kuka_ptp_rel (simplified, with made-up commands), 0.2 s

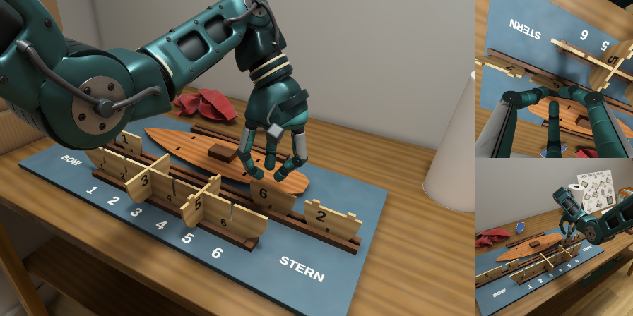R joints -34 29 75 -41 -100 -99, 497 199 118, -1 0 -100, -56 83 0, 20, tips 0 -19 152, 16 9 152, -16 9 153. Torso joints 842. Camera 290 -215 452, 28 78 -56, 95 -32 3

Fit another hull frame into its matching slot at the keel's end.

PTP_REL {A1 0.80, A2 3.17, A3 -7.46, A4 0.08, A5 -2.90, A6 10.13}
GRIP(20.4)
